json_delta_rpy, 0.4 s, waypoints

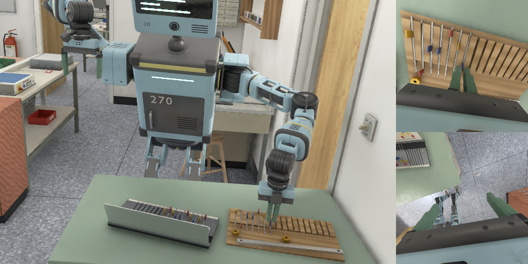R 365 -293 1171, 0 0 -100, 0 -100 0, 110. L 543 416 790, 0 0 -100, 3 100 0, 8. Base. Camera 1640 227 1477, -93 -7 -35, -10 99 8

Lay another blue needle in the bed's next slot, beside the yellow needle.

{"right": {"position": {"x": 0.0, "y": 0.0, "z": 0.1}}, "left": {"position": {"x": -0.6, "y": 0.0, "z": -14.7}, "rotation": {"roll": -0.1, "pitch": 0.3, "yaw": 0.0}, "grip": 0.08}}
